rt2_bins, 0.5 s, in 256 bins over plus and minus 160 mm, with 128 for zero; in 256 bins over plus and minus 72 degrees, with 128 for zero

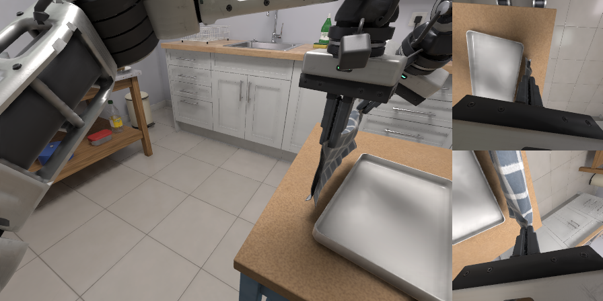R 658 -10 162, 45 33 -83, 13 90 42, 2. L 464 41 164, 0 0 -100, 23 97 0, 2. Base. Head 28 31. Camera 120 42 327, 76 40 -52, 47 -88 0

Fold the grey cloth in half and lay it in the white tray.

0 129 130 127 128 127 128 244 129 131 127 128 128 128 255 128 128 128 128 128
